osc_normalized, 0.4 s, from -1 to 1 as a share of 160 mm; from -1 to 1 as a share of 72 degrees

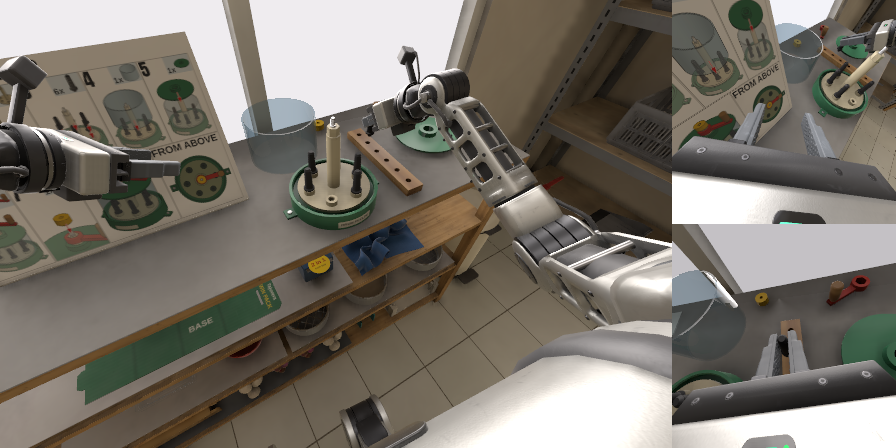R 630 -332 83, 79 15 -60, 19 -98 0, 13. L 532 83 156, 52 -63 -57, -77 -64 0, 52. Base. Head -23 49. Camera 112 -30 415, 60 -25 -76, -39 -92 0

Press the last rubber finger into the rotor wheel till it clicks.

[-0.567, 0.152, 0.134, 0.001, -0.002, 0.070, 1.00, 0.000, 0.000, 0.000, 0.000, 0.000, 0.000, 0.06, 0.000, 0.000, 0.000, 0.000, 0.000]
